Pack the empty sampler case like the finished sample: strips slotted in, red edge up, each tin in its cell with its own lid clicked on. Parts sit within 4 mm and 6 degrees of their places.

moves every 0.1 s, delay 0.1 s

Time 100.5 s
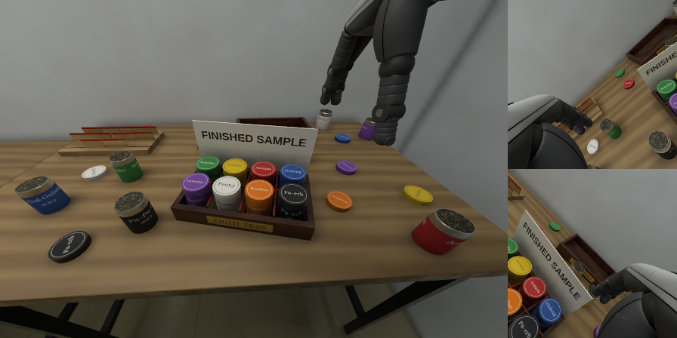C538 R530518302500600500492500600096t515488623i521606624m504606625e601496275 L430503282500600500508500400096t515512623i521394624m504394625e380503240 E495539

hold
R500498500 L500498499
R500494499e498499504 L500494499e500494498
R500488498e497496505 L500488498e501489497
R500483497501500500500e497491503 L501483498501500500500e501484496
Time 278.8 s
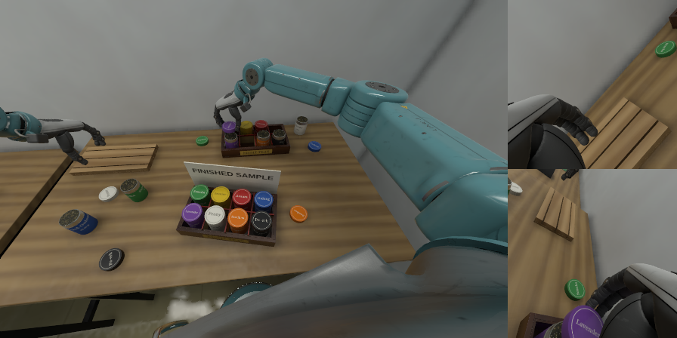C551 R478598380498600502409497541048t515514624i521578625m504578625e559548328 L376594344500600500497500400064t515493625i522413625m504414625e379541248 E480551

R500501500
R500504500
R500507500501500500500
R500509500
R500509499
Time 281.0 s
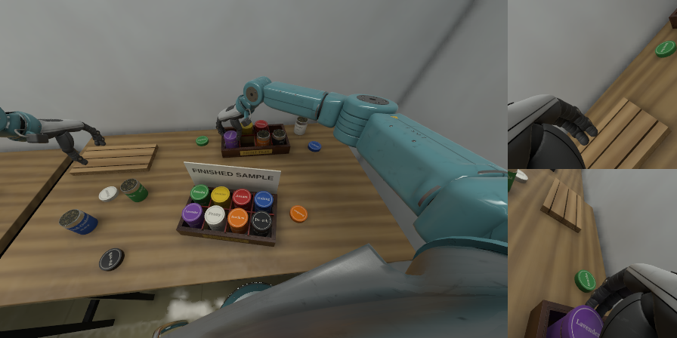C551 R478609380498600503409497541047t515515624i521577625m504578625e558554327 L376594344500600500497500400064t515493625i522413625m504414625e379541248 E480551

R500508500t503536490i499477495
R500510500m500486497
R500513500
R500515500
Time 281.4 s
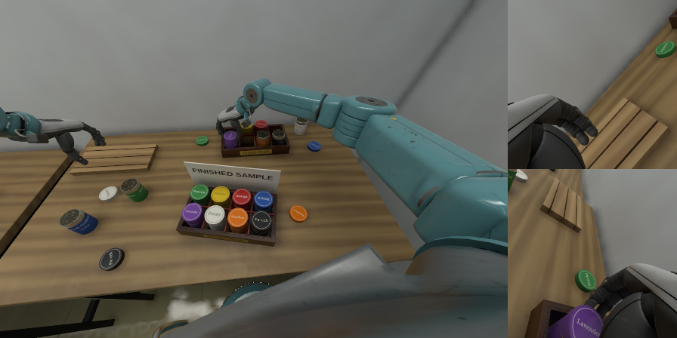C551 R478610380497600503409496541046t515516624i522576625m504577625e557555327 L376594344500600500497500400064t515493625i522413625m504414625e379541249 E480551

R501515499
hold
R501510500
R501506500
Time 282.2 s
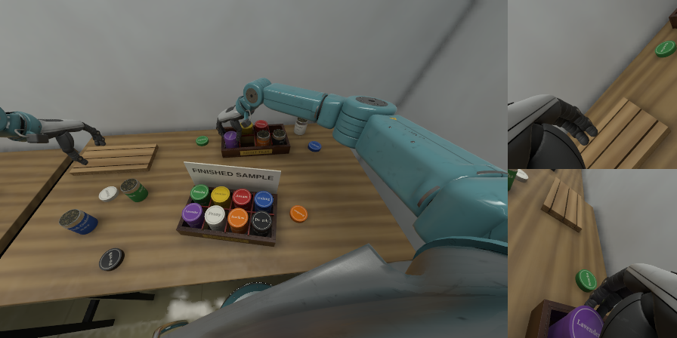C551 R478610380498600503409497541046t515515624i522575625m503576625e558555327 L376594344500600500497500400064t515493625i522413625m504414625e379541248 E480551

R500493499
R500497500
hold
hold
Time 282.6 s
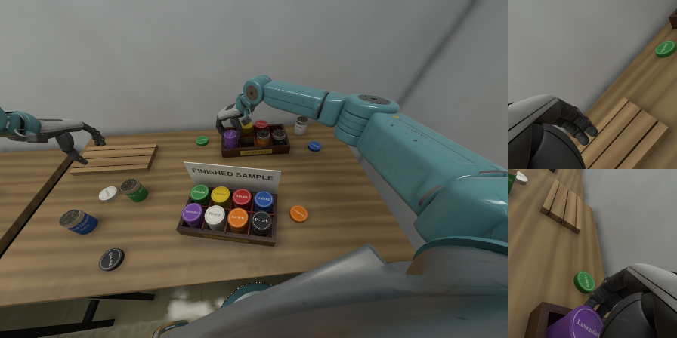C551 R478607380498600503409497541046t515515624i522576625m503577625e558554327 L376594344500600500497500400064t515493625i522413625m504414625e379541248 E480551

hold
R500501499501500500500
R499502499502500500500
R500503500503500500500
R500503500t502528493i499483496m501490497
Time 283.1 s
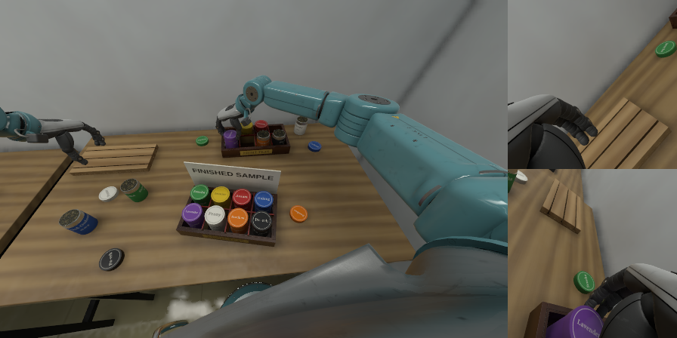C551 R478608380498600504409496541046t515515624i522576625m503577625e559554327 L376594344500600500497500400064t515493625i522413625m504414625e379541248 E480551

R500504499501500500500t501510499i499494499m500497499
R500505500t500499500i500501500m500501500
R500504500t500499500i500501500m500501500
Rt500499500i500501500m500502500
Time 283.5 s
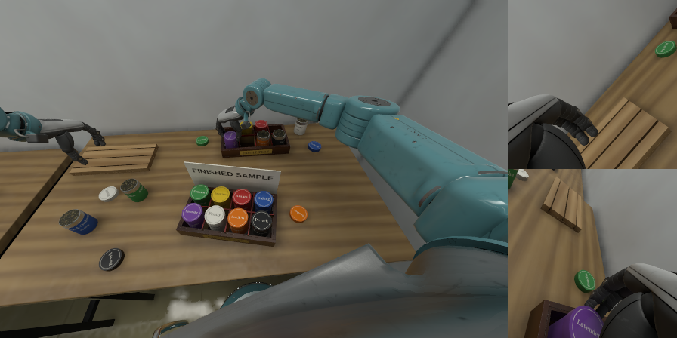C551 R478610380498600506409496541049t515513624i522577625m503578625e559555327 L376594344500600500497500400064t515493625i522413625m504414625e379541248 E480551

Rt500499500i500502500m500502500
Rt500495500i500505500m500505500
Rt500492500i500509500m500508500
Rt500495500i499507500m500506500
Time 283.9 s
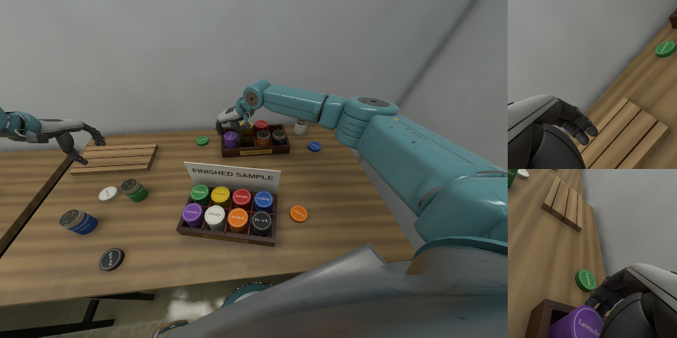C551 R478610380498600506409496541054t515511624i522580625m503581625e559555327 L376594344500600500497500400064t515493625i522413625m504414625e379541248 E480551

Rt500498500
Rt500501500
Rm501500500
R500494500e501493502
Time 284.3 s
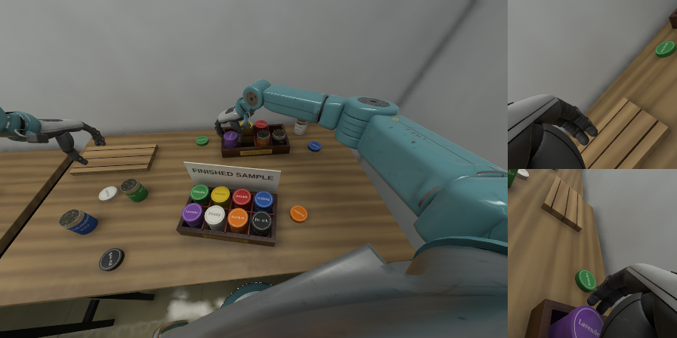C551 R478610380498600506409496541064t515507624i521586625m503586625e559555327 L376594344500600500497500400064t515493625i522413625m504414625e379541248 E480551

R501482500
R505471494500498500500t500498500i500502500m500502500
R512465484500493500500
R522468474500489500500m500502500
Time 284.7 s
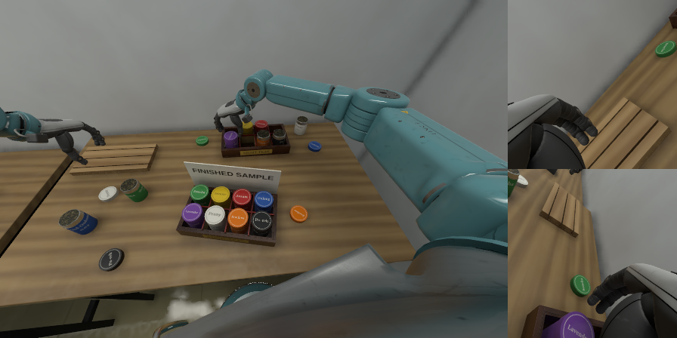C551 R479601378498600506408496539066t515506624i521588625m504587625e561551327 L376593343500600500497500400064t515493625i522413625m504414625e379541248 E480551

R529476465499485499500
R533483459498483499500
R534486457498482499500e542493489
R535486457499482499500
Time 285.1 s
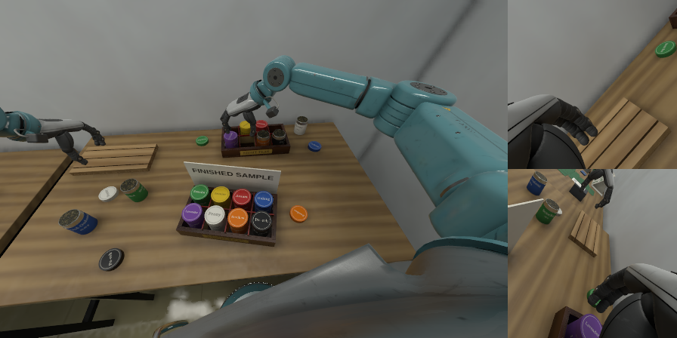C551 R491592363497600506402496518068t515505624i521588625m504588625e577548326 L376593343500600500497500400064t515493625i522413625m504414625e379541248 E480551

R535486457499482499500
R535487457498482499500
R535487457498482498500
R535487457498481498500
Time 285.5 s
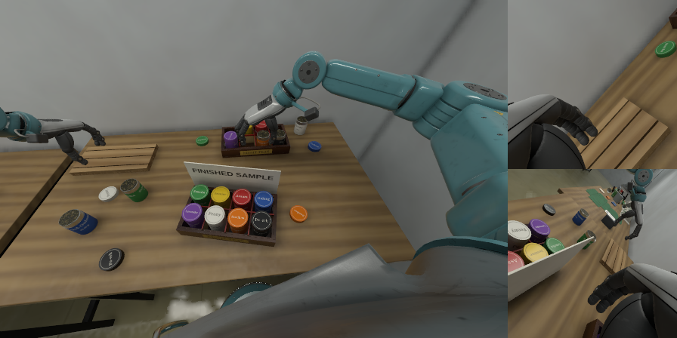C551 R506586346497600504400498493068t515505624i521588625m504588625e594545319 L376594344500600500497500400064t515493625i522413625m504414625e379541248 E480551

R534486457498481499500
R534486458498482499500e527491480
R535487457498482498500
R535487457498482498500
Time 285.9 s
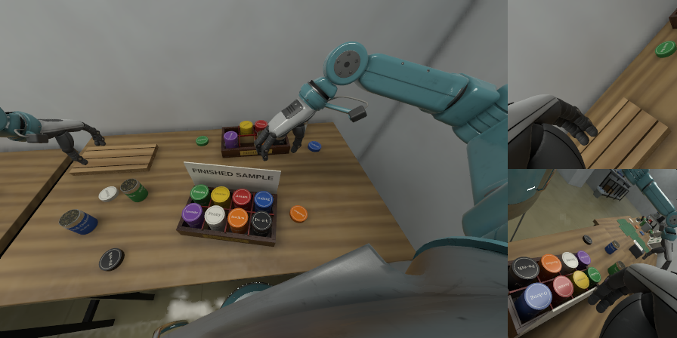C551 R520580328498600503405499468068t515505624i521588625m504588625e606543311 L376594344500600500497500400064t515493625i522413625m504414625e379541248 E480551

R534488458498481499500
R530498463498483499500
R525513469498487499500
R517527479499491499500
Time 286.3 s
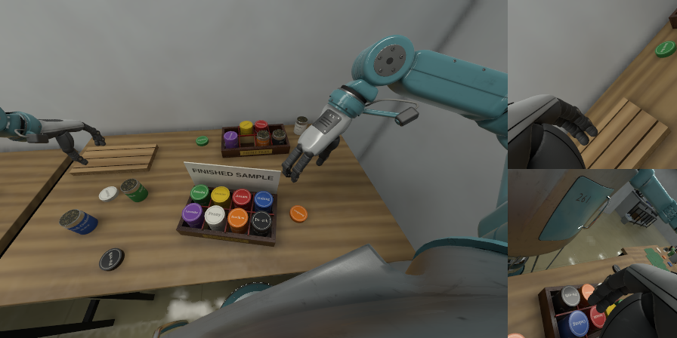C551 R533578312499600501416500446068t515505624i521588625m504588625e616540302 L376594344500600500497500400064t515493625i522413625m504414625e379541248 E480551

R508538489
R503545497
R501547500
R500547500
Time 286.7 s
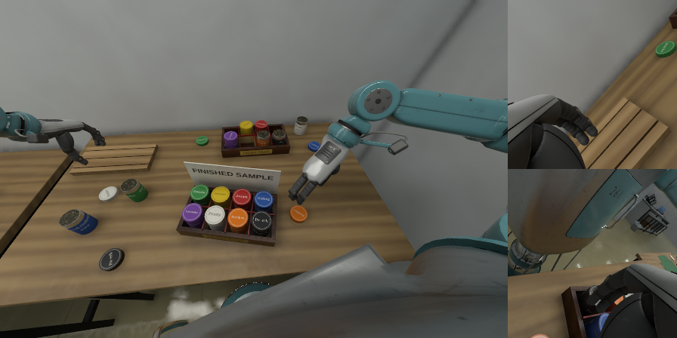C551 R537594307500600500419500441068t515505624i521588625m504588625e620543297 L376594344500600500497500400064t515493625i522413625m504414625e379541248 E480551

R500547500
R500541500
R500532500e496507504
R500521500
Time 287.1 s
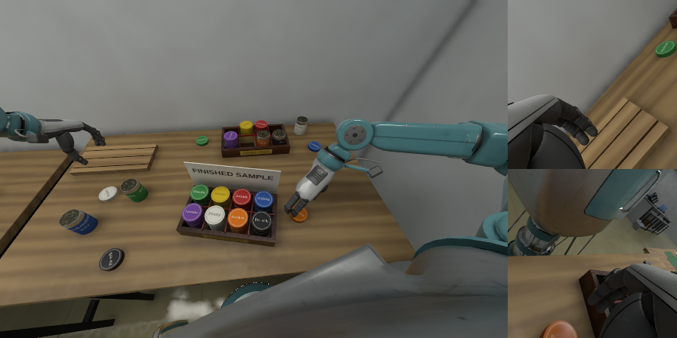C551 R537612307500600500419500441068t515505624i521588625m504588625e618548298 L376594344500600500497500400064t515493625i522413625m504414625e379541248 E480551

hold
R500502500
hold
hold
hold
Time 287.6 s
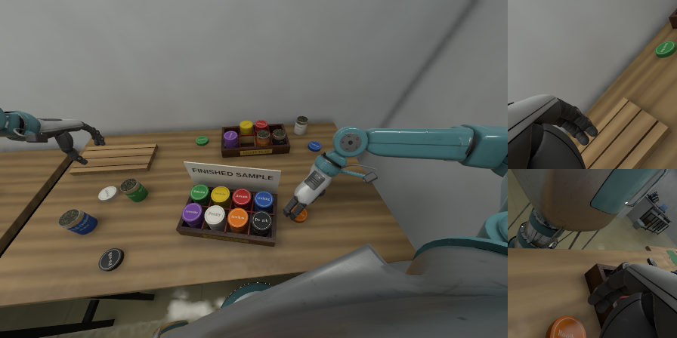C551 R537616307500600501419500441068t515505624i521588625m504588625e618549298 L376593343500600500497500400064t515493625i522413625m504414625e379541248 E480551

hold
R500503500
R500507500
R500510500
R500510500
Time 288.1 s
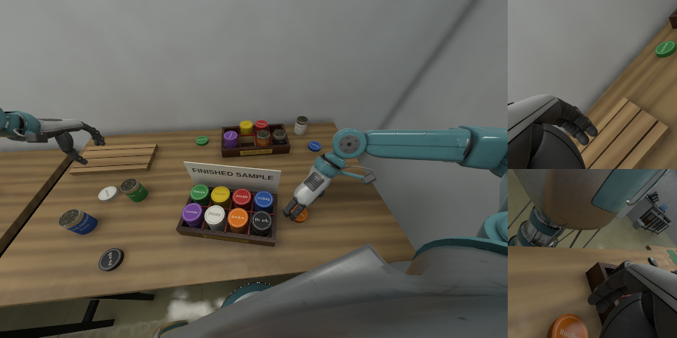C551 R537617307500600501419500441068t515505624i521588625m504588625e618549299 L376593343500600500497500400064t515493625i522413625m504414625e379541248 E480551

R501510499
R500509500
R500509500
R500509500t500502500i500497500m500497500
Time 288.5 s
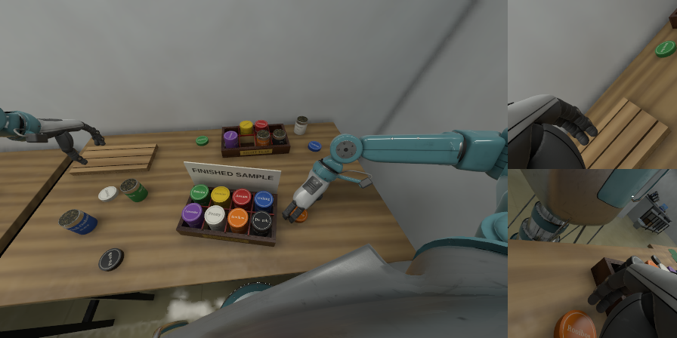C551 R537621307500600501419500441068t515505624i521588625m504588625e617551299 L376593343500600500497500400064t515493625i522413625m504414625e379541248 E480551

R500509500t500508500i500491500m500492500
R500509500t500501500i500499500m500499500
Rt500506500i500497500m500499500
Rt500501500i500498500m500498500
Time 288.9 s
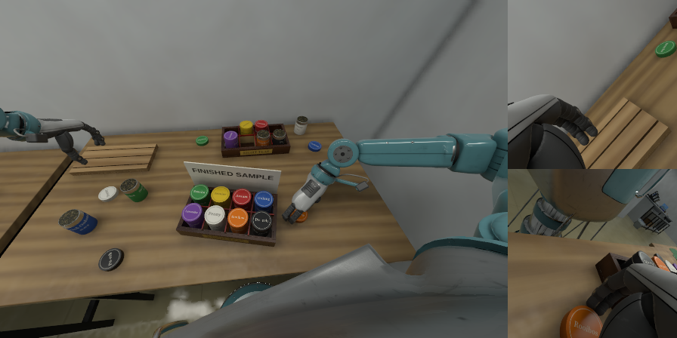C551 R537625307500600501419500441060t515509625i521584625m504584625e616552299 L376593343500600500497500400064t515493625i522413625m504414625e379541248 E480551

Rt500504500i500495500m500495500
Rt500504500i500495500m500495500
Ri500496500m500495500
Rt500499500i500499500
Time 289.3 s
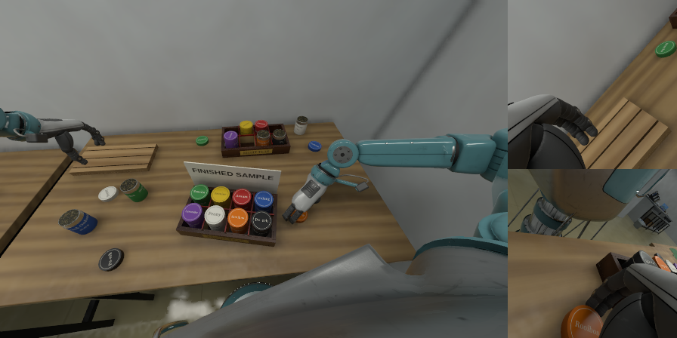C551 R537625307500600501419500441051t515513625i521579625m504579625e616552299 L376593343500600500497500400064t515493625i522413625m504414625e379541248 E480551

R500495500t501506500i500496500m500499500
R500489500t501513498i500493499m500498499
R500485500t501519497i500490498m500496498
R500485500t501516498m500495499
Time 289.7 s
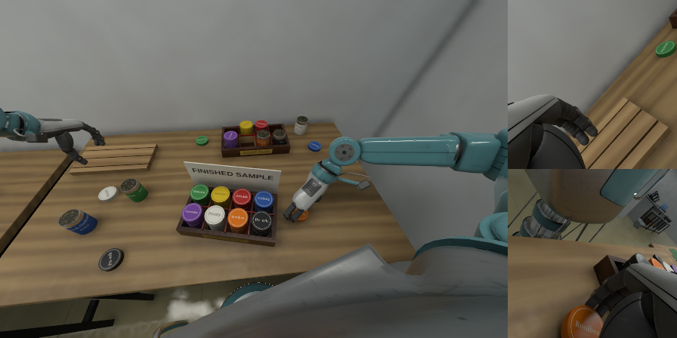C551 R537622307500600501419500441048t515516624i521578625m504579625e617551299 L376593343500600500497500400064t515493625i522413625m504414625e379541248 E480551

R500486500499500500500t501515498i499488498m500493499
R500488500t501514498
R500493500t501513498i499490499m500495499
R500497500t501512498i500491499
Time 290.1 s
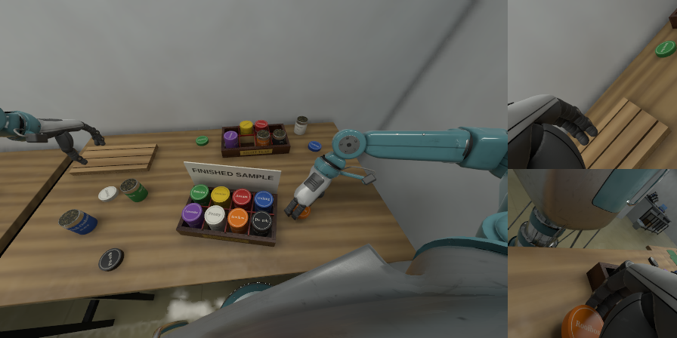C551 R537617307500600500419500441047t515515624i521578625m504578625e618549298 L376593343500600500497500400064t515493625i522413625m504414625e379541248 E480551

Rt501512499
Rt501511499i500492500m500496500
hold
R500494500m500497500
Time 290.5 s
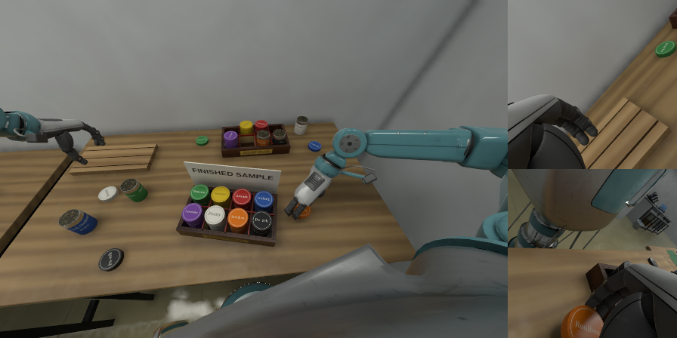C551 R537617307500600500419500441048t515514624i522578626m504578626e618549298 L376593343500600500497500400064t515493625i522413625m504414625e379541248 E480551

R500483500t501510499i499493499
R500469501t500508499i499494499
R500457503t500507499i499495499m500498499
R500454509500502500500
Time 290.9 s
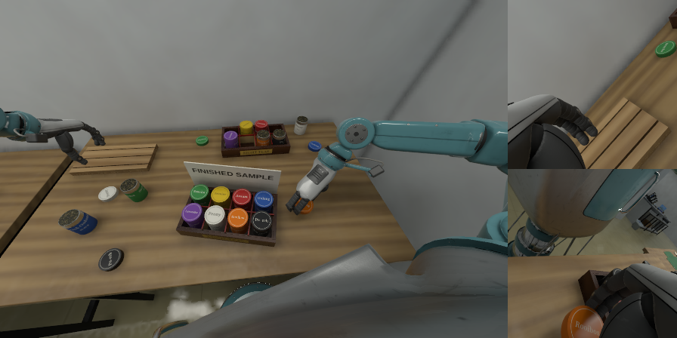C551 R537607307500600500419500441048t515514624i521578626m504578626e619547298 L376593343500600500497500400064t515493625i522413625m504414625e379541248 E480551

R501458519500505500500
R502469530499509500500t501510499i500494499m501497499
R503482539499514500500t501512499i500493499
R503493546500518500500e496495506
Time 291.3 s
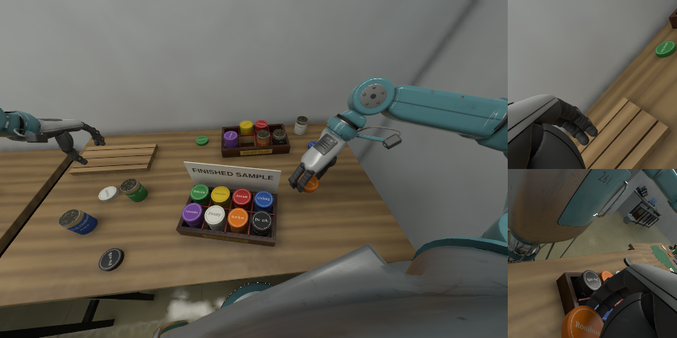C551 R538591319500600500412499452048t515514624i521577625m504578625e619543298 L376593343500600500497500400064t515493625i522413625m504414625e379541248 E480551

R503500552500519500500i500493499e493498509
R499504554500519500500m500496500
R493507554500518500500
R486506552501517500500
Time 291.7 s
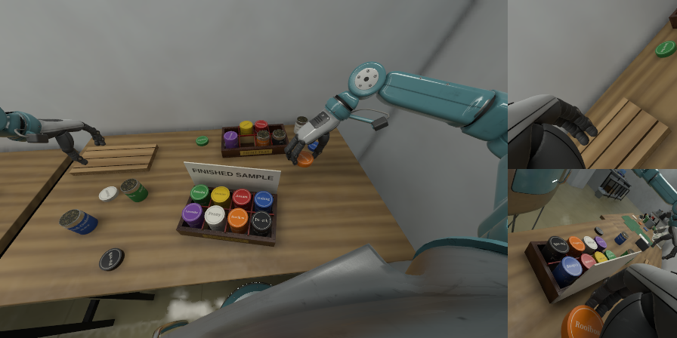C551 R537593341499600499403499477048t515514624i521577625m504578625e614544304 L376594344500600500497500400064t515493625i522413625m504414625e379541248 E480551

R482506548501517500500
R479505544501517500500t501510499m500497499
R478505540501518500500i499494499
R475505539501519500500t501509499e476501518
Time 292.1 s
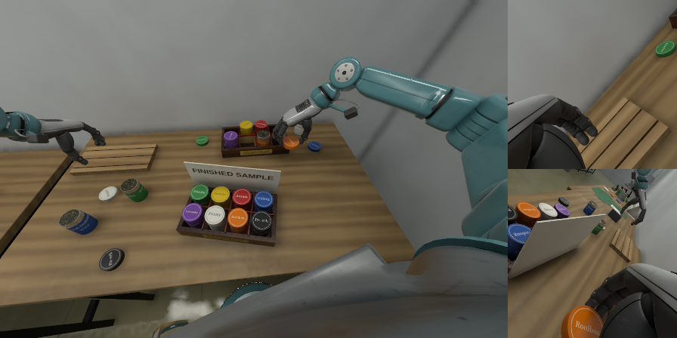C551 R530594358499600499400499498048t515514624i521577625m504578625e606547311 L376594344500600500497500400064t515493625i522413625m504414625e379541248 E480551

R472505538501520500500e474499518
R470505539501520500500
R468505538501519501500t500511499i500493499
R471505533501516501500
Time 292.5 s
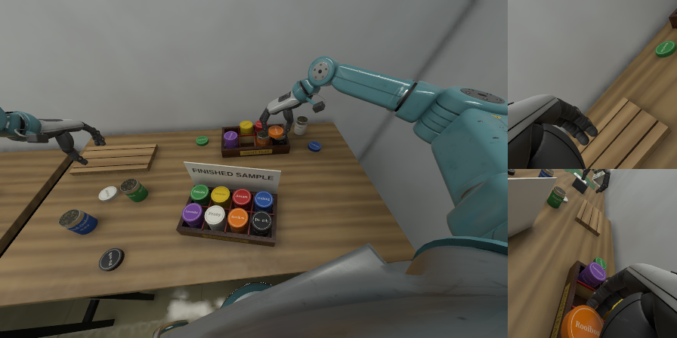C551 R517596376499600499404499529048t515514624i521578625m504578625e591547321 L376593344500600500497500400064t515493625i522413625m504414625e379541248 E480551

R477504525501512500500
R485502516501508500500
hold
hold
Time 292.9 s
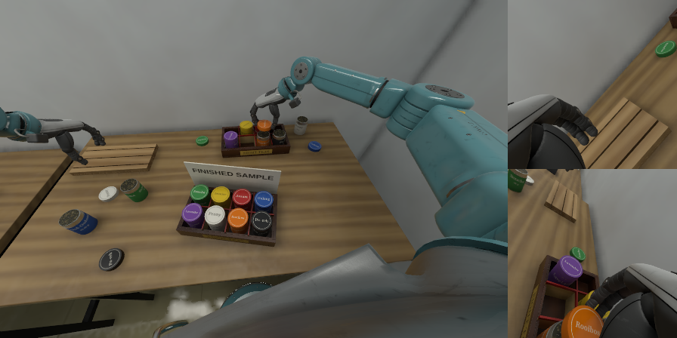C551 R510597383498600499409499541048t515514624i521577625m504578625e584548324 L376594344500600500497500400064t515493625i522413625m504414625e379541248 E480551

hold
R499501500
hold
R499502500
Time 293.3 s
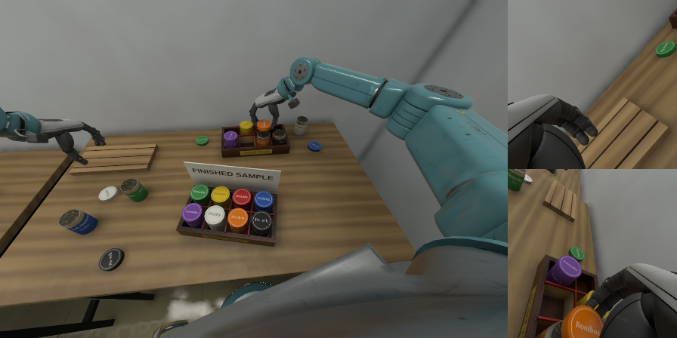C551 R510598383498600500409499541048t515514624i521577625m504578625e583548324 L376594344500600500497500400064t515493625i522413625m504414625e379541248 E480551

R500505500
R500508500
R500509500501500500500
R499509499
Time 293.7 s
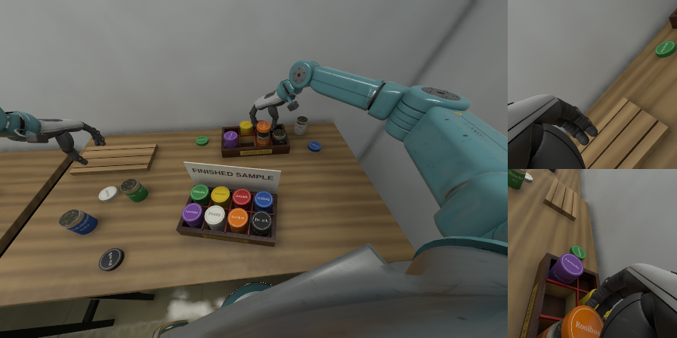C551 R510600383498600500409498541048t515514624i521577625m504578625e583549324 L376594344500600500497500400064t515493625i522413625m504414625e379541248 E480551

R499508499
R500507500
R500507500
R500506500
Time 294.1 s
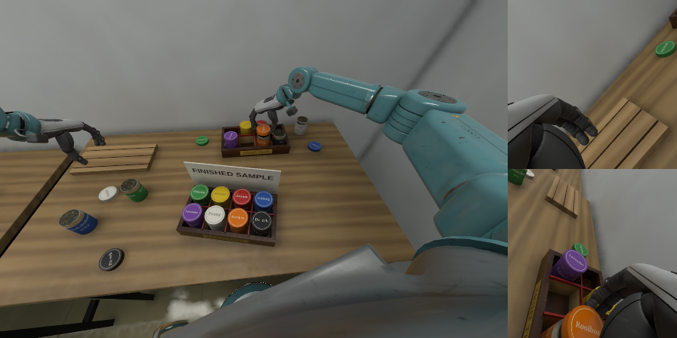C551 R510604383498600501409498541048t514514624i521577625m504578625e583551323 L376594344500600500497500400064t515493625i522413625m504414625e379541248 E480551

R500506500
R500507500
R500507500
R500507500
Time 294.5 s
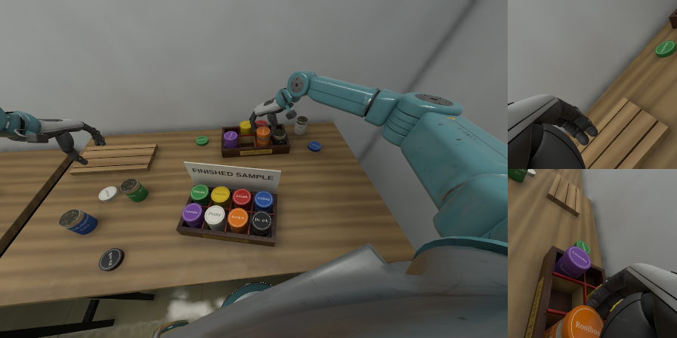C551 R510606383498600501409498541048t515514624i521577625m504578625e583552323 L376594344500600500497500400064t515493625i522413625m504414625e379541248 E480551

R500506500e500499500
R500505500
hold
R500501500
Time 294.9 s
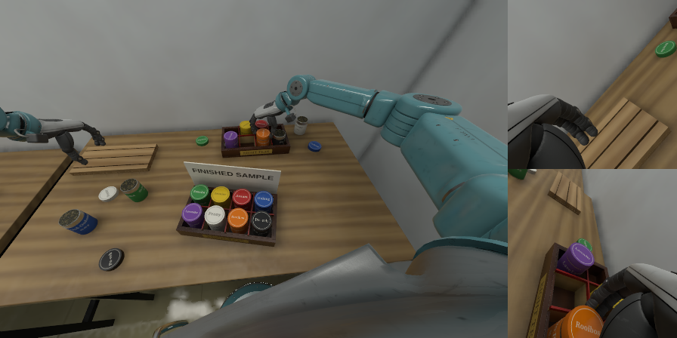C551 R510608383498600501409498541048t514514624i521577625m504578625e582552323 L376594344500600500497500400064t515493625i522413625m504414625e379541248 E480551

hold
Rt502511499
Rt502515498i500491499m500496499
R500501500t503526495i499484497m500492498
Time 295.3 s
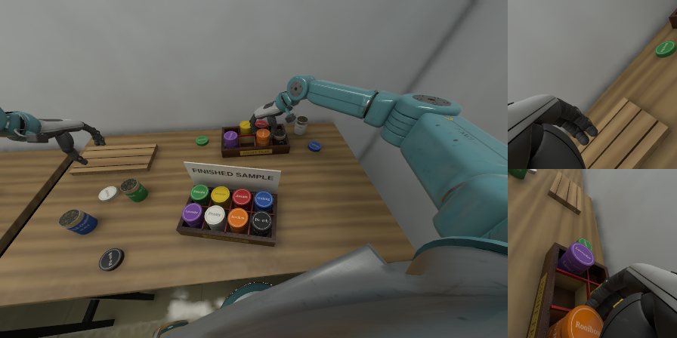C551 R510608383498600501409498541048t515514624i521577625m504578625e582552323 L376593344500600500497500400064t515493625i522413625m504414625e379541248 E480551

R500503500t504536490i499477495m500488497
R500505500
R500506500t503536490i499475494m501487497
R500508500
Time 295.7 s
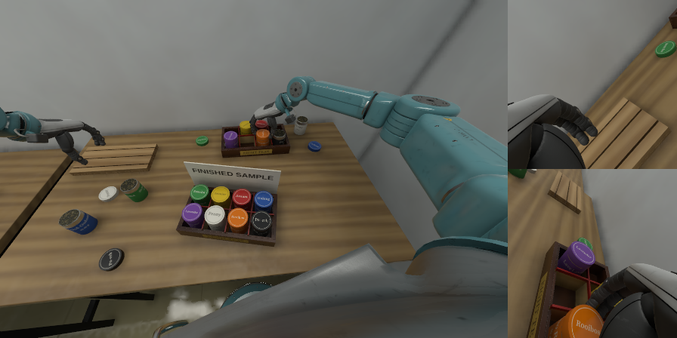C551 R510609383498600501409498541046t515516624i521577625m504577625e582553323 L376593344500600500497500400064t515493625i522413625m504414625e379541248 E480551

R500511500
R500513499
R500515499
R500516499
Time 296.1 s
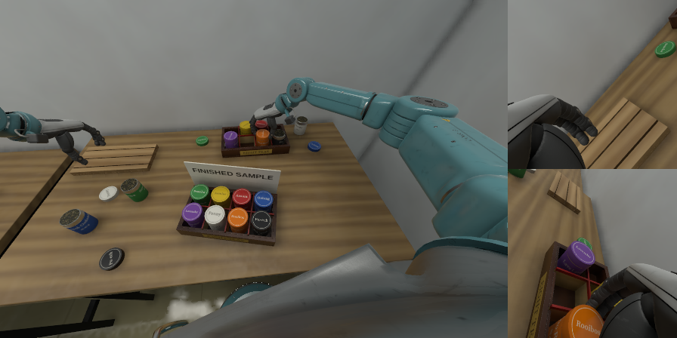C551 R510610384497600502409497541046t515515624i521576625m504576625e582553324 L376593344500600500497500400064t515493625i522413625m504414625e379541249 E480551

R500514499
R501510499
R501506499
R501503499
R500499499
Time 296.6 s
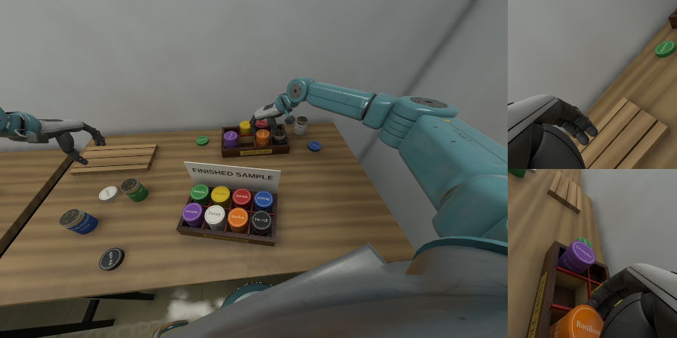C551 R510610383498600501409497541046t515515624i521576625m504576625e582553324 L376594344500600500497500400064t515493625i522413625m504414625e379541249 E480551

R500496499
R500493499
R501493500
hold
